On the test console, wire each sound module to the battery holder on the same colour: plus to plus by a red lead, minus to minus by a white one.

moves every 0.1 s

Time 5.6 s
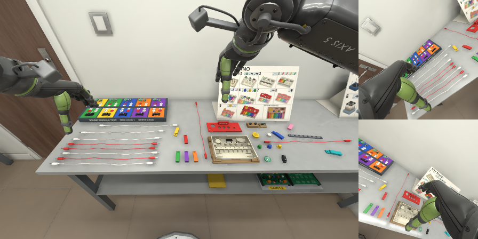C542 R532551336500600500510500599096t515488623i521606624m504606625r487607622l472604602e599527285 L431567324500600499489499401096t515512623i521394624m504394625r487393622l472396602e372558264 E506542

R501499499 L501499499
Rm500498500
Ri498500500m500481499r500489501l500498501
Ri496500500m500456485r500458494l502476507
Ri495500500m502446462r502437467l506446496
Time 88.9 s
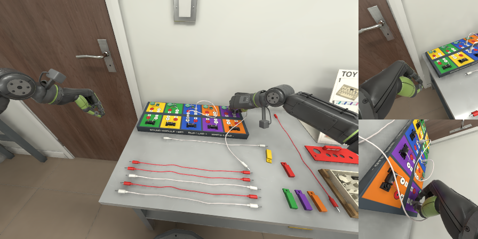C542 R569604377521582553407499538000t515538623i516558625m507545563r490543556l478542551e616562277 L427585347538593497491500400000t514459623i518448625m506457568r490459561l479460555e371558258 E506542

R502505499
R502506499499499499500t505527487i506471485
R504508499499493499500t505529486i506469484
R505511498499486500500
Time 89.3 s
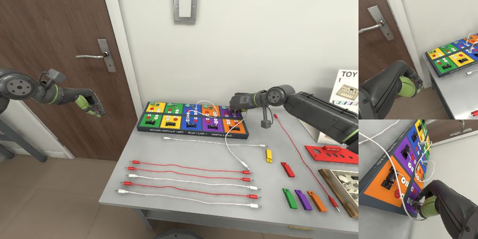C542 R569605377517582555405499531000t515538623i516558625m507545563r490543556l478542551e616563278 L427585347538593497491500400000t514459623i518448625m506457568r490459561l479460555e371558258 E506542

R506513498498483500500i506469483
R507515498498484500500
R505513499499490500500
R504511498499496499500
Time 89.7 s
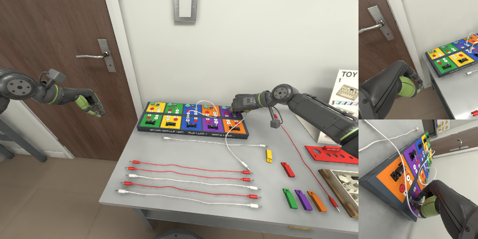C542 R569606377507582557401498514000t514539623i516558625m507545563r490543556l478542551e615567278 L427585347538593497491500400000t514459623i518448625m506457568r490459561l479460555e371558258 E506542

hold
Lt500497499
R504510499t504522491i504476489
R502507499t501508497i501491497
R501504499t500499500i500501500 Lt501497499
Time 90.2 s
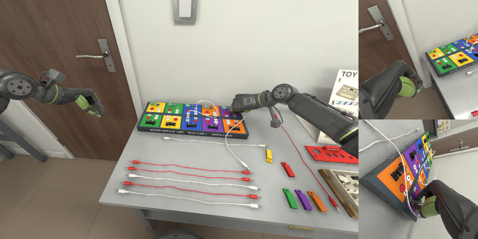C542 R569606377507582557401499514000t514539623i516559626m507545563r490543556l478542551e615567279 L427585347538593497491500400000t514459623i518448625m506457568r490459561l479460555e371558258 E506542

R499501499t500497500i499502500
R497495497t501495500i500504499
R496482491t501492501i499505500m500501504r500498503l500498504
R497470484t501492501i499504500m500499504r500499503l500499503e510483492
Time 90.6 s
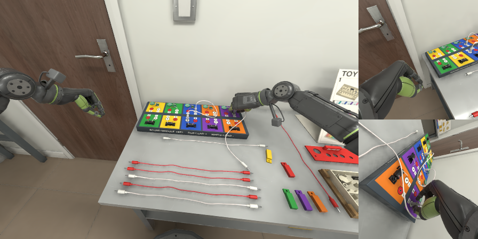C542 R568602374507583556401500513008t514532624i515565625m507545565r490542558l478541553e615565277 L427585347538593497491500400000t514459623i518448625m506457568r490459561l479460555e370558258 E506542

R498462481t501495501i500501500m499499508r500498507l501498505
R498461481t500499500m499500505r500500504l500500503
R499474488m500501504r500500504l500500503
R500491496m500500502r500500502l500500502
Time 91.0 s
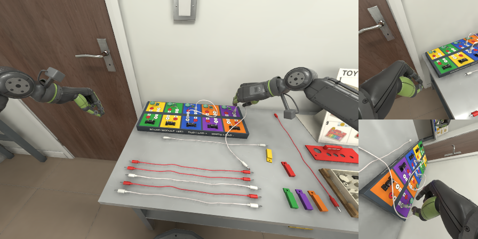C542 R567589368508582556401500513010t515529624i516565625m506544571r490541563l478540557e619557274 L427584347538593497491500400000t514459623i518448625m506457568r490459561l479460555e370558258 E506542

Rm500500502r500500502
Rm500500502l501500501
R500498498499502501500m500500502r500499501l501500501 L503498498
R494496491495510506500r500499501 L514497497
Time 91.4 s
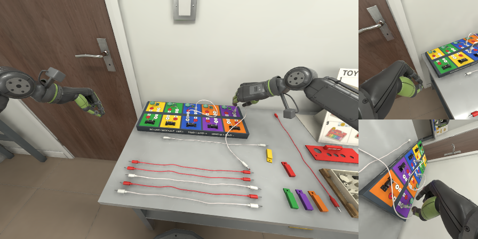C542 R567589368508584554401499516010t515529624i516565625m506544573r490541565l479540559e619557274 L428584347538593497491500400000t514459623i518448625m506457568r490459561l479460555e370558258 E506542

R489493485492518511500r500499501l500499501 L526496496e503500512
R486492482490523514500 L532496496e505501515
R486492481489524515500 L532497496e506502517
R486493481489524515500 L532497496e506502517
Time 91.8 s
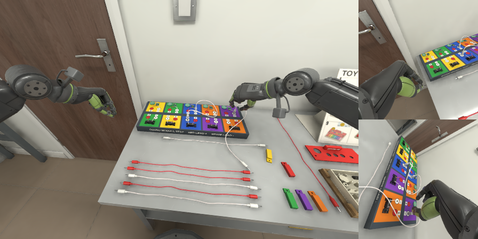C542 R560586360505592538414485548010t515529624i516565625m506544574r490540566l479539559e621555270 L441583345538593497491500400000t514459623i518448625m506457568r490459561l479460555e372559264 E506542

R486493481489524514500 L532496496500501500500
R486493481489524514500 L532496496
R486493481489524515500 L532496496
R487493481489524515500 L532496496
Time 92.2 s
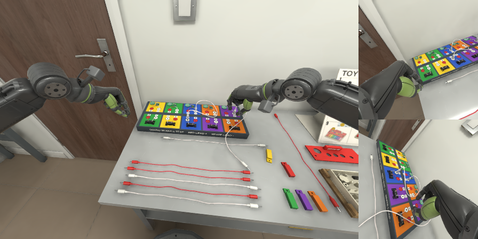C542 R554584351496597522440480577010t515529624i516565625m506544574r490540566l479539559e623552268 L455582344538593497490500400000t514459623i518448625m506457568r490459561l479460555e376560273 E506542

R487492481489524515500 L532496496
R486492481489524515500e500494499 L532496496
R486493481489524514500e499492500 L532496496
R487494481489524514500 L532496496e516497523
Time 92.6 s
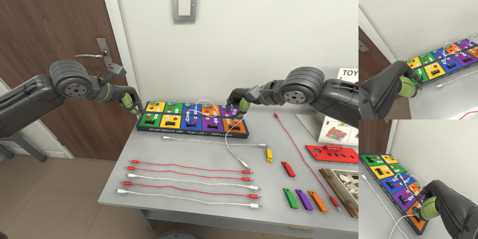C542 R548581343481598510475485596010t515529624i516565625m506544574r490540566l479539559e623549267 L469580343538592497490500400000t514459623i518448625m506457568r490459561l479460555e382561283 E506542

R486494480489524515500 L532496496
R486493480489524515500 L531496496500500501500
R488494481489522513500 L529497496
R492496488493514508500 L519497497
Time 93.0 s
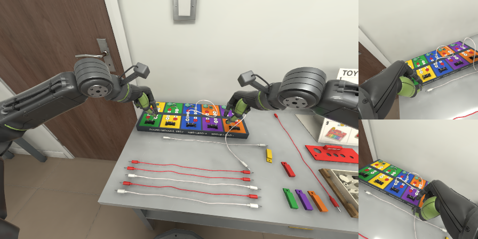C542 R542579335464593504509499600010t515529624i516565625m506544574r490540566l479539559e622548268 L481579341537593496490500400000t514459623i518448625m506457568r490459561l479460555e390560293 E506542

R497498495497505503500
Li500502499
hold
hold
hold
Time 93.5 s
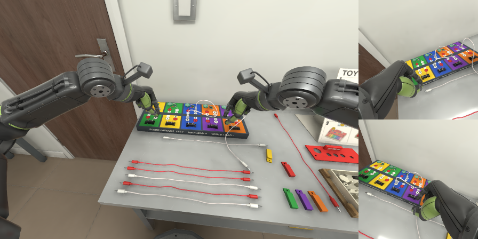C542 R542579335463593504510500599010t515529624i516565625m506544574r490540566l479539559e622547268 L482579341537593497490500400000t514459623i518448625m506457568r490459561l479460555e392560294 E506542

B497497500
B490488500
B480475500
B472465500
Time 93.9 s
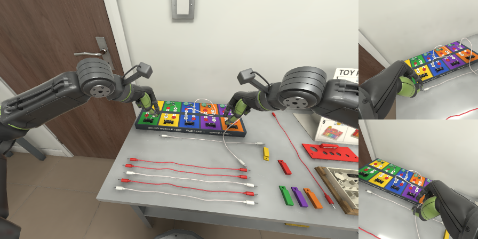C542 R542579334464593503510501599010t515529624i516565625m506544574r490540566l479539559e624547266 L482580340538592496490500400000t514459623i518448625m506457568r490459561l479460555e393559292 E506542

B467459500
B467459500
B471464501
B479474501
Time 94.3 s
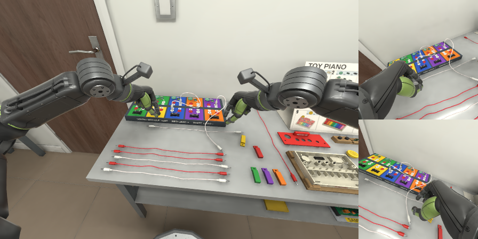C542 R541579335463593504510500599010t515529624i516565625m506544574r490540566l479539559e621547269 L481579341537593497490501400000t514459623i518448625m506457568r490459561l479460555e390560295 E506542

B489487500
hold
hold
hold
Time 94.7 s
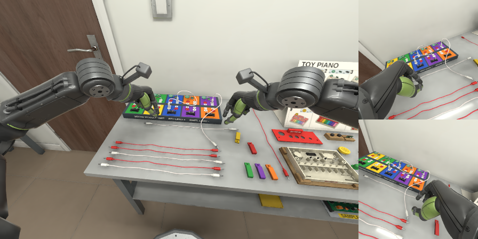C542 R541579335463593504510500599010t515529624i516565625m506544574r490540566l479539559e622547268 L481579341537593497490500400000t514459623i518448625m506457568r490459561l479460555e391560293 E506542

L502499499500501500500i501503499
hold
L501498498i500503499
hold
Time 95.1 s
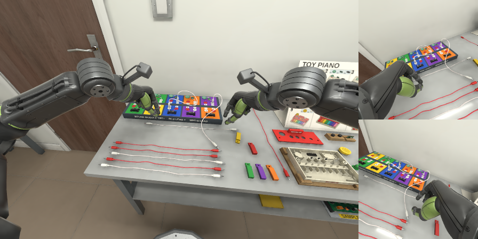C542 R541579335463593504510500599010t515529624i516565625m506544574r490540566l479539559e622547268 L482579341537593496490500401000t514459623i518448625m506457568r490459561l479460555e391560294 E506542

hold
R499508496500508500500t500504500i500496500 L520507498498510497500
R499518492501516501500 L542515496496521494500t500503500i500497501m500500502r500500501l500500501
R499523492501519501500i500496500 L551520495495525493500t500510501i499489501m500500504r500500502l500500502
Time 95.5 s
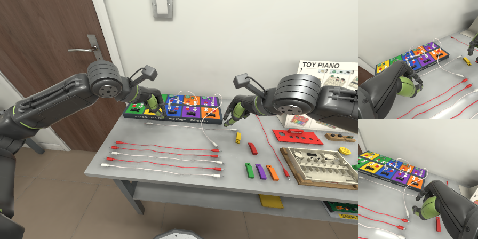C542 R541583334463593508522500598006t515532624i516562625m506544574r490540566l479539559e622548269 L491583340540591487475498403000t514460623i518447625m506457569r490459561l479460555e396563297 E506542

R499522492501519501500t500503500i500496500 L551519496495525493500t500513501i498486501m500500505l500500503
R498522491501518500500t500503500i500496500 L551519496495524493500m500500504r500500502l500500502
R497522491501518500500t500503500i500496500 L551519495495524493500i499495500r500500502l500500502
R498522492500519501500t500503500i500495500 L551519495495525493500t501501500r500500502e542518518
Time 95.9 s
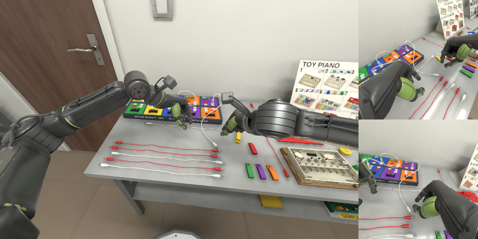C542 R541593331466592519547499588000t515535624i516557625m506544574r490540566l479539559e618552274 L512591337540585465442494419012t514472624i516434626m506457574r490459564l478460558e410571306 E506542

R498522492500519501500t500503500i500495500 L550520496495525493500i499500499r500500502e547518516
R498522492501519501500t500503500i501495500 L548522497495523493500l501501501e551520513
R497522492501519500500t500503501e481510520 L543526496495520493500t500499500r500501501e550522508
R497522492500519500500t500503500 L529531497497513495500e535520502
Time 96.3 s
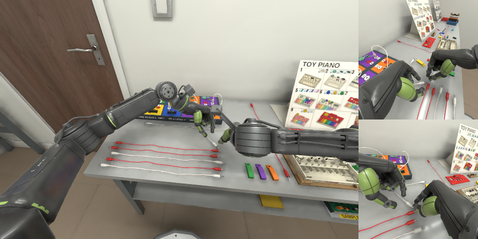C542 R540603328471592528570500571000t515539624i517552626m506544574r490540566l479539559e611557282 L532601334532577446417495444012t515472624i515434625m506457574r490459566l479461560e431579311 E506542

R497520492500518500500t500505500 L513532499500506498500
R497512495501511500500t500504498i500494498r500500499 L502522499
R498503498t501505498i501493498m500500497r500500498l500500498
Rr500500497l501500497
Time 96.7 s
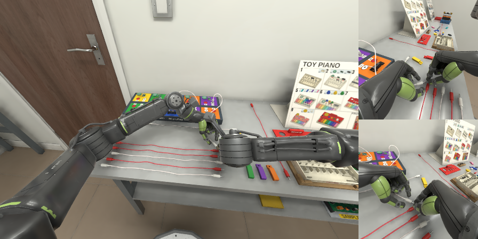C542 R540609326476591534581499559000t515540624i517551626m506544573r490540565l478539559e606561287 L536611334530577443414496449011t515471624i515434625m506457574r490460566l479461560e436584310 E506542

R500499499499500500500m500500497r500500497 L500499499500500500500
R500499499t500505499m500500497l500501498
Rr500501498 L499499500
Rl500501499
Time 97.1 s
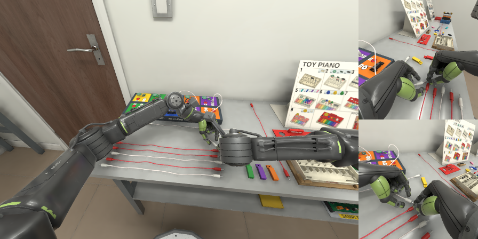C542 R540609326476591533581500559000t515540625i517551625m506544569r490541561l478540556e605561287 L536611334530577443414496449011t515471624i515434625m506457574r490460566l479461560e436584310 E506542

Rt500505498i500496498
R499499499 L499498499
Rt500503499i500498500 L498498499
Ri500501500m500500502r500500501l500499501
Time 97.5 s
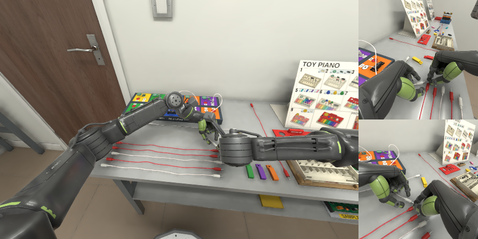C542 R540609326476591533581500559000t515539625i517551625m506544569r490541561l479540555e605561287 L535610334530577443414496449011t515471624i515434625m506457574r490460566l479461560e435584310 E506542

Rt501506498i501498499r500500502l500499502
Rm500500501r499500501l500500501
R499499500m500500499r499500499l500500499
L502502501
R499499499m500500499l501500499 L507507503t500497500i500502500m500500498r500499498l500499498
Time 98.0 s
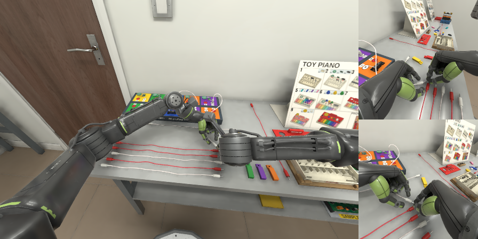C542 R540609326476591533581500559000t515540624i517552625m506544569r490541562l478540556e605561287 L536611334530577443414496449011t515471624i515434625m506457574r490460566l479461560e436584310 E506542

Rm500500499r500501499 L510509504t501500500i500499500m500500499r500499500l500500499
L508508502t500497499i500502499m500500498r500500499l500500499
L505506500t500498500i500501500m500500501r500500501l500500501
L504506500t500498500i500501500m500500501l500499500
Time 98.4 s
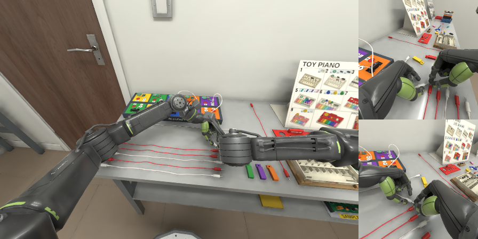C542 R540609326476591533581500559000t515540624i517552625m506544569r490541561l479540555e605561287 L539615335530577443414496449007t515469623i515436625m506456573r490460565l479461559e440585310 E506542

L506504500i500501500m500500498r500500498l500500498
L508502500t500498500m500500497r500500497l500500497
L507496500m500500497
L503489500i500501500m500500497r500499498l500499498
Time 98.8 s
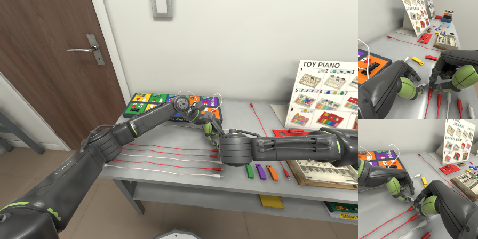C542 R540609326476591533581500559000t515540624i517552625m506544569r490541561l479540555e605561287 L542616336530577443414496449005t515467624i516437625m506456571r490460563l478461557e443586310 E506542

Ri500497499 L500488500i500501500r500499498
Rt500503499 L499493499t500499500i500501500
Lt499500500i500498500m500500505r500501504l501501504
Lt500498500i500500499m500500503r500501503l501501502
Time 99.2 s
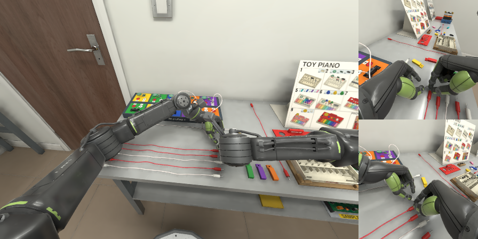C542 R540609326476591533581500559000t515540624i517552625m506544569r490541561l479540555e605561287 L542613336530577443414496449004t515466624i516438625m506457570r490459562l479460556e443584311 E506542

Lt500499500i500499500m500500504r500501504l500501503
Lt500498499i500501500m499500500r499500500l500500499
R502499501 L493496498t500499500l500499500
R505499503i501497499 L485492496t500503501i500499501m500499500r500499500l501500500
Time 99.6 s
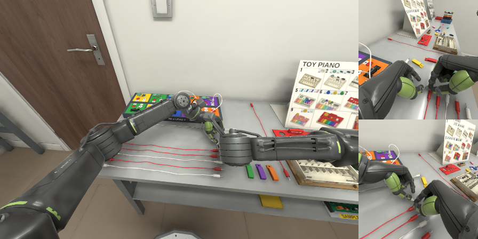C542 R540609327476591533581500559000t515540624i517552625m506544569r490541561l479540555e605561287 L541612336530577443414496449002t515464623i516438625m506457573r490460565l479461558e442584311 E506542

R505499503 L485492496t500506501i499496501m500500502r500500501l500500502
L492495498
Lr500500501l500500501
Lt500502500
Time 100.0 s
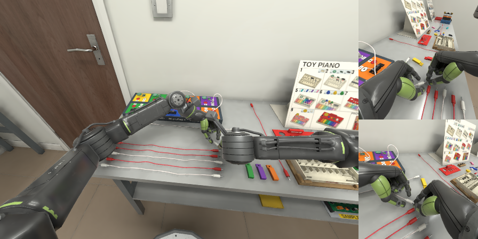C542 R541609328476591533581500559000t515540624i518552626m506544569r490541561l479540555e607561286 L538611335530577443414496449009t515470624i515434626m506457574r490460566l478461560e438584310 E506542

Lt500501500
hold
R500500499 L500500499
R502504502500497500500 L504504499500497500500
R504509505500496500500 L508509500500496500500
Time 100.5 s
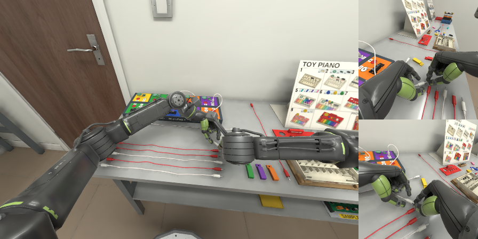C542 R542610328476591532580500560000t515540624i518552626m506544569r490541561l479540555e608561285 L539611335531577444415496447010t515470624i515434626m506457574r490459566l479461560e438585310 E506542

R503509504500497500500 L506509500500497500500
R501508501 L503508500
R499506500 L500507499
R499505499 L499506499
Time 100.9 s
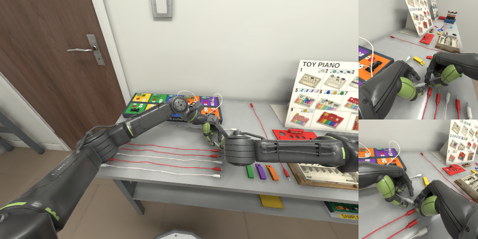C542 R543614329475592531578500562000t515540624i518552626m506544569r490541561l479540555e609563284 L540615335533576444416496445010t515470624i515434626m506457574r490459566l479461560e439587310 E506542

R499503499 L499503499
Ri500495498
Ri500495498
Rt501504499i501494498
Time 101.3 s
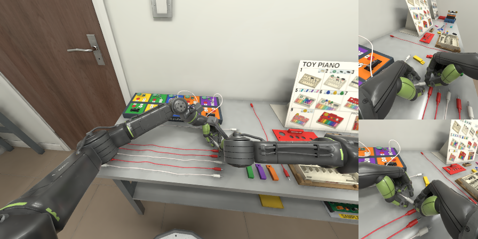C542 R543615329475591532578500562000t515541624i517551625m506544569r490541561l479540555e609564284 L540616335533577445416496445010t515470624i515434626m506457574r490459566l479461560e439587309 E506542

Ri501496499 Li500501500
hold
R500501500i500493498
hold
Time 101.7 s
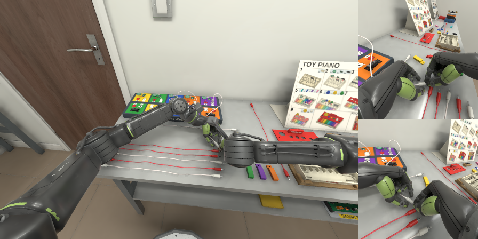C542 R543615329475591532578500562000t515541624i517552626m506544569r490541561l479540555e609564283 L540616335533577445416496445010t515470624i515435626m506457574r490459566l479461560e439587310 E506542

Rt501505499 Li500501500
Ri501493498
Ri501495498
Ri501493498
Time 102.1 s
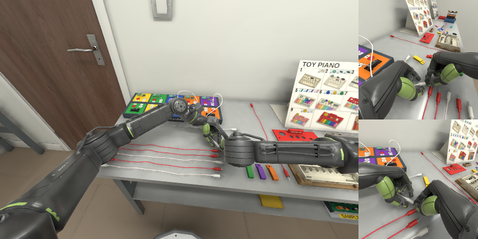C542 R543615329475591532578500562000t515541624i517550625m506544569r490541561l479540555e609564283 L540616335533577445416496445010t515470624i515435626m506457574r490459566l479461560e439587310 E506542

hold
Lt500498500i500504500
L499499500t500496500i500506500
L498499501t500496500i500507500
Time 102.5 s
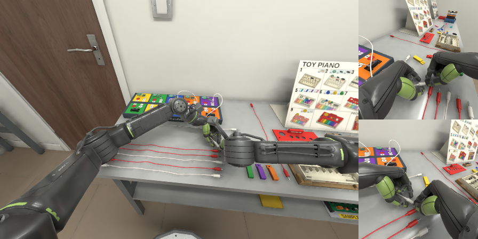C542 R543615329475591532578500562000t515541624i517550625m506544569r490541561l479540555e609564283 L540616335533577445416496445006t515469624i515439626m506457574r490459566l479461560e439587310 E506542

Ri500496499 Lt500496500i501507500
Ri501494498 Lt500496500i501507499
Lt500499500i501504499
Rt500503499i500498499 Lt500493498i501509497m500500499r500500499l500500499
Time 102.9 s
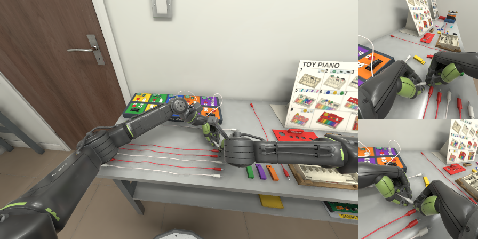C542 R543615329475591532578500562000t515541624i517550625m506544569r490541561l479540555e609564283 L540616336533577445416496445002t515467625i516444626m506457574r490459566l479461560e439587310 E506542

Rt500505499i501494498m500500501r500500501l500500501 Lt501488496i502513495m500500497r500500497l500500497
Lt501485495i502515494l501500497
Rt500502500i500501500m500500502 Li503515495m500500497r500500497
Ri500499500m500500502r500499502l500500501 Lm500500497r500500497l501499498
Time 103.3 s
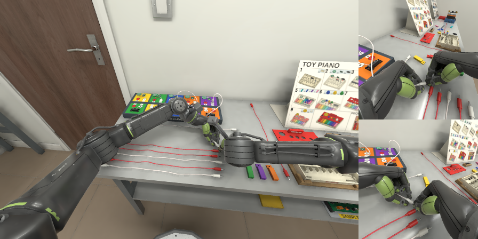C542 R543614330475591532578500562000t515541625i517550625m506544570r490541562l478540556e609564283 L540616336533577445416496445000t515465624i516445626m506456571r490460563l479461557e439587310 E506542

Ri500499500m500500503l500499502 Lm500500497l501500498
R503491495500499500500t500504499i500497499r500499502 Lt501484495i502518493m500500497r500500497l500500498
R509477489500498500500t501513495i502487495m500500499r500501499l501500499e513485489 L499497499m501500497l500500498
R521467490500491500500t501513496i502488496m500500497r500500497l501501497e529477471 L499486499i502517493m501500497r500499497l500500498
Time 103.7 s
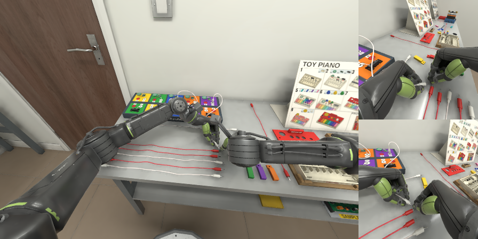C542 R545610327474591531578500563000t514541625i517550625m506544572r490540564l478539558e612561281 L540616336533576445416496445000t514466624i516446626m506456567r490460560l479460554e439587309 E506542

R533467496499480499500t501504499i500498500m500500497r500500497e544478446 L500473499t502488497i502512496m500500497l500499498e498484506
R542470501499472499500t501502499i500501500m500499500r500500501l500500501e548485427 L500464500502501500500t502492498i501509497m500500497r500499498
R544471504499469499500t503515495i503486495m500500501r500501501l500500501 L498460503505503500500t502491498m500499498r499499499l500499499
R543473505499469499500t503517493i503483493m500500497r500501498l500501498 L494467512511507501500i502510497r499499499
